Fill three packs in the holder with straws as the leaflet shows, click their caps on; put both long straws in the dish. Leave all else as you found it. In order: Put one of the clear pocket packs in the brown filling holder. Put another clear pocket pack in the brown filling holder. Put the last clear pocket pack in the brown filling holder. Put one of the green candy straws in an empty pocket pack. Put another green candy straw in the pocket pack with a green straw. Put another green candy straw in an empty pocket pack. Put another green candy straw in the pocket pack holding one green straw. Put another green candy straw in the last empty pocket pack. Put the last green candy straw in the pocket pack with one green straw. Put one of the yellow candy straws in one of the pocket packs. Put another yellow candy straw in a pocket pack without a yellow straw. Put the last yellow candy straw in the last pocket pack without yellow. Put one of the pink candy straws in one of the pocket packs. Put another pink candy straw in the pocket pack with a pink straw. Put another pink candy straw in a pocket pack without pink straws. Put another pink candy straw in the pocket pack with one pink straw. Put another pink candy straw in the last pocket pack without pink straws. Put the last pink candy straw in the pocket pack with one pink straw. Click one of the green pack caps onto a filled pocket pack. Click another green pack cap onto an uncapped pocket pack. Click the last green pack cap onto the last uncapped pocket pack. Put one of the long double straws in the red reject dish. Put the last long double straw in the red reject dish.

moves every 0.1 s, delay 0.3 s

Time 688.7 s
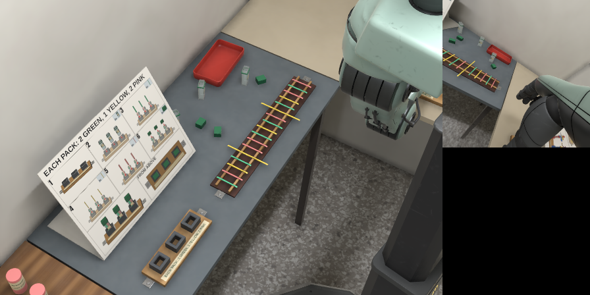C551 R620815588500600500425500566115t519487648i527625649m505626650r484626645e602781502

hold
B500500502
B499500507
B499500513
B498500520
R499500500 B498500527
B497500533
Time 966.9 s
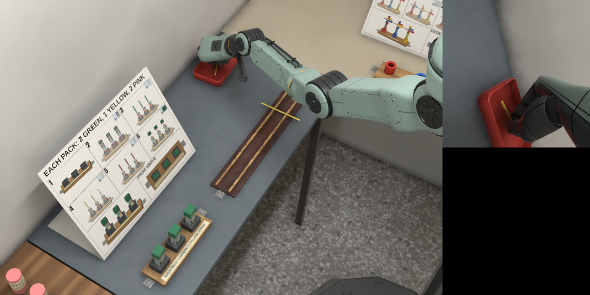C551 R499856625511583554402500520000t519544649i522563650m508552583r487549573e568785522

Rt501498499i499506501
Rt501495499i499509500m500500502r500500502
Rt500496500i499509500m500500504r500499504
Rt500499500m500500505r500499505
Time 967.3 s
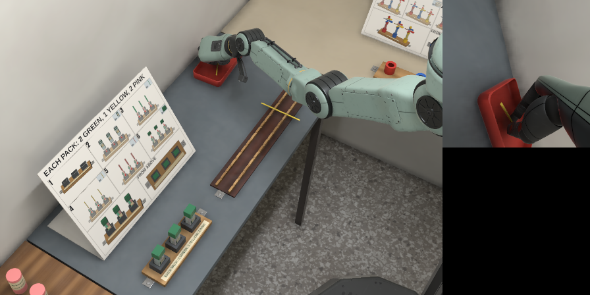C551 R499856625511583554402500519000t518542649i522564651m508552583r487549573e568785522

Rt500502500i500502499m500500503
Rt500503500m500500502r500500502
Ri500499500m500500502
Rr500500501
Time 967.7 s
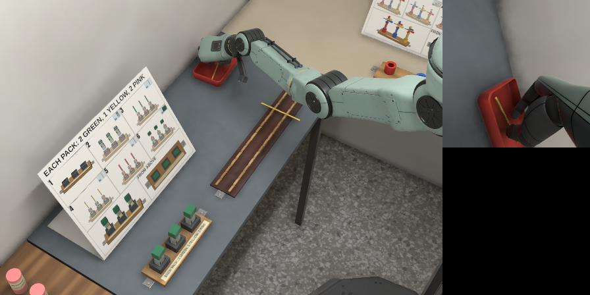C551 R499856625511583554402500519005t519538649i521572651m508552587r487548577e568785522

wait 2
R500493500
R501487499500499500500
R505482495500496500500
R511480489500493501500t500502500i500498500
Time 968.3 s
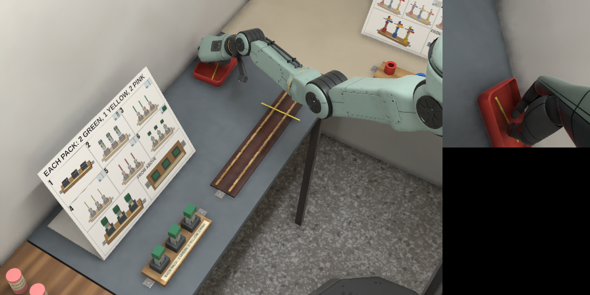C551 R499856625511583554402500519002t519541649i521572651m508552590r487548580e568785522

R518484482500489501500t501504499i501496499m500500499r500500499
R524489476500485502500t500502500i500498500m499500500r500500501
R527492473501483502500m500500501r500500501
R528494472501482502500m500500501
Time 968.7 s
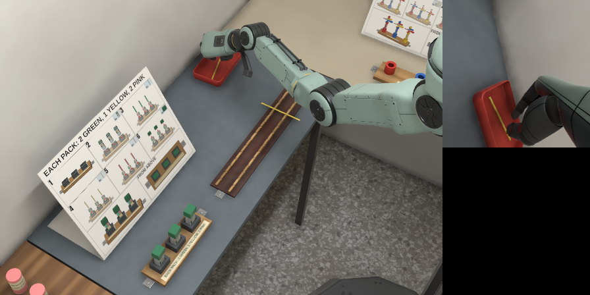C551 R502847622506583555401499512001t519542649i521571651m508552590r487548580e575794516

R528496472500482502500
R528498472500482502500r500500499
R528500473500482502500
R528501473500482502500
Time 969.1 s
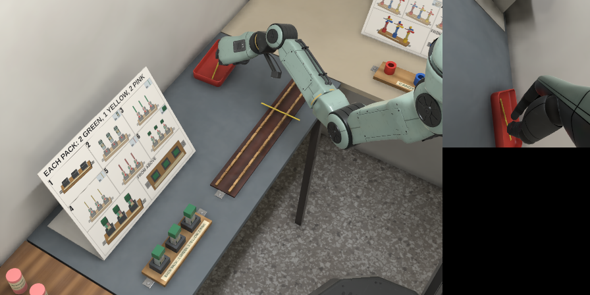C551 R511844611491582557401497489000t519543649i521569651m508552590r487548580e585803510

R529502473500482502500
R529503473500482502500
R528505473500482501500
R527506474500482501500
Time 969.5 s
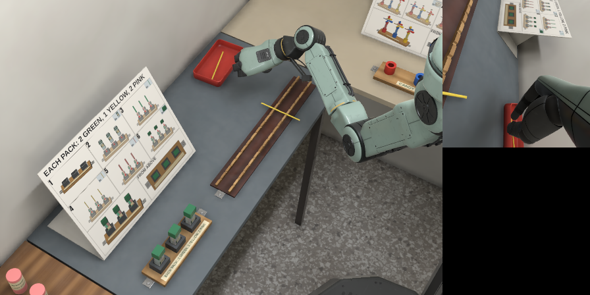C551 R525843597471580553409494459000t519543649i521569651m508552590r487548579e596809503

R527508474500482502500
R527509474500482502500
R526510475500483502500
R523510478500484501500
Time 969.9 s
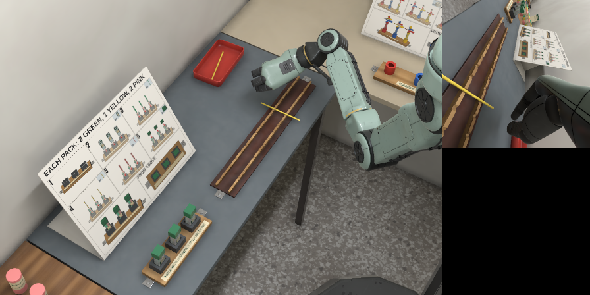C551 R535845586458579545421493439000t519543649i521569651m508552590r487548579e601811500

R516510485500488500500
R508509492499494500500
R503506496499497500500
hold
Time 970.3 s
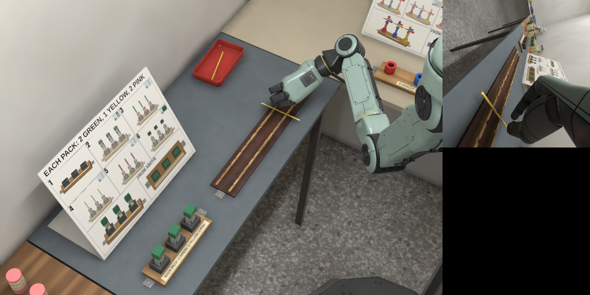C551 R546848575445576534439492421000t519543649i521569651m508552590r487548579e605812498

R500500500
hold
hold
R500504500
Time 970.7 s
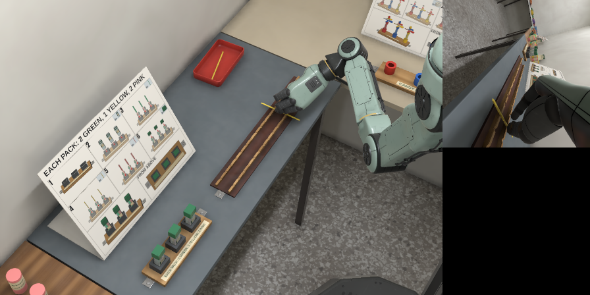C551 R548851573443576530444491417000t519543649i521569651m508552590r487548579e606812498

R501510500
R501512500
R501511500t500502500i500498500
R500507500
R500504500
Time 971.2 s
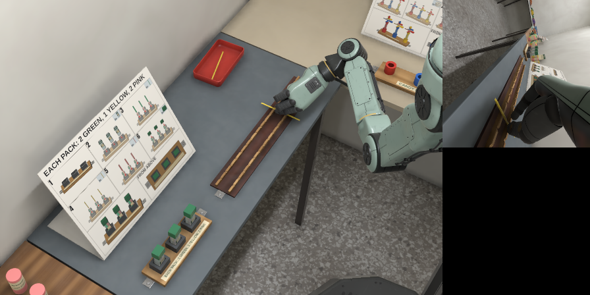C551 R548853573443576530444491417000t519543649i521569651m508552590r487548579e606812498

hold
R499502500t502500500
hold
Rt503500500i500500499
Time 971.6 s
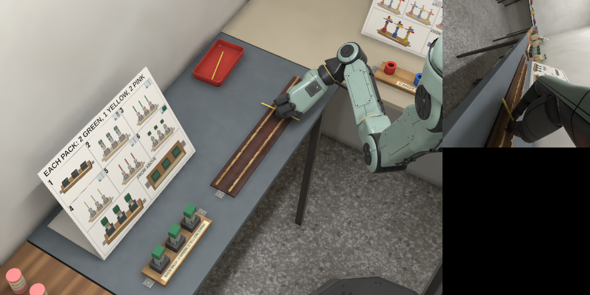C551 R548856573443576530444491417000t518545649i522568651m508552590r487548579e606812498

hold
Rt503501500i501497500
Rt502505500i501496500
Ri500495500
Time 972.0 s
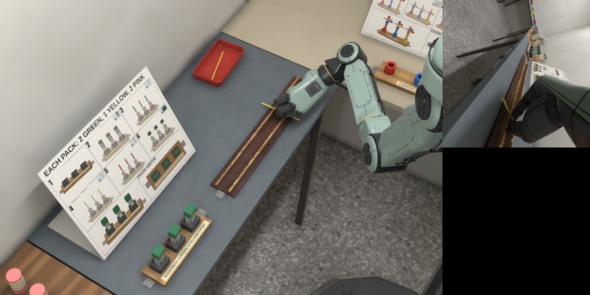C551 R548856573443576530444491417000t518545649i522568651m508552590r487548579e606812498

Rt501501500i500498500
Rt502503498i501495498m500500498r500500499
Rm500499496r500500497
Rt502506499i501493498r500500496
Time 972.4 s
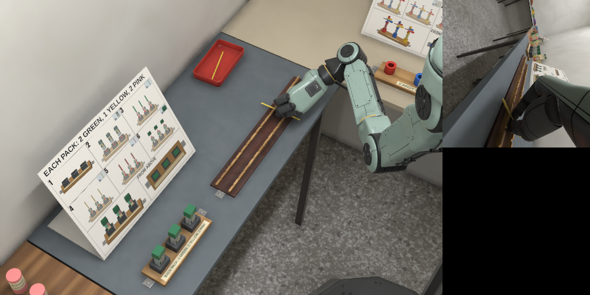C551 R548856573443576531444491417000t518546649i522566651m508552590r487548579e606812498

Rt501505499m500500496
Rr500501497
hold
R500497500498501501500m500501498
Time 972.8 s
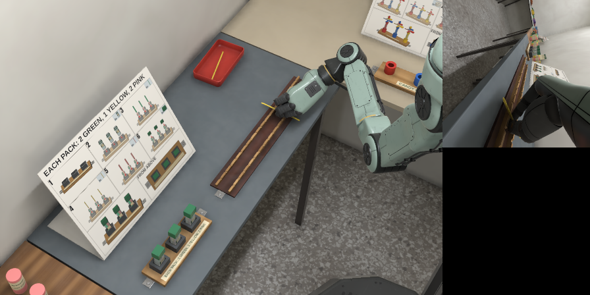C551 R548856573443576530445491417000t518546648i522566651m508552587r487548577e606812498

R501490501497501502500
R501485502496500502500
R500485501496499503500
R500490500497500502500
